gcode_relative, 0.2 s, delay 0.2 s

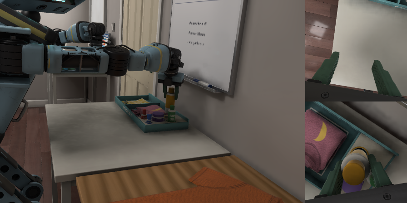R 722 -43 923, 19 23 -95, 72 -70 -2, 43. L 434 309 996, 1 0 -100, -1 -100 0, 60. Base. Camera 130 -1210 1248, 38 89 -26, 92 -37 7

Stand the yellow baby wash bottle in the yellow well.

T1 G91 G1 X0.2 Y-0.2 Z-2.6 A0.0 B0.0 C0.0 S39.1
